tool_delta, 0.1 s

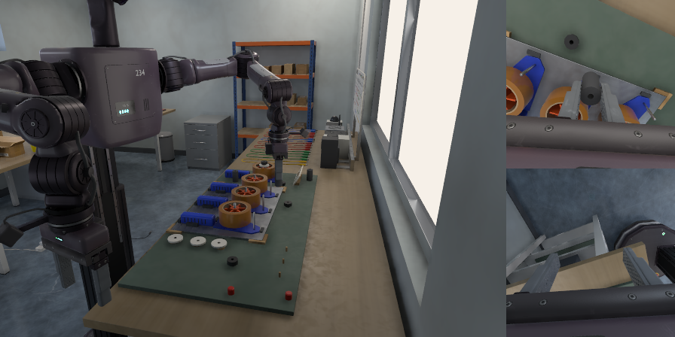R -287 372 471, 0 100 0, -88 0 48, 84. L 84 397 1090, 1 100 0, 5 0 -100, 24. Base. Camera 551, 0 32 95, 100 1 0

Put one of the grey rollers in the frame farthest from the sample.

R500500500 L473544499500499503476 B500500500
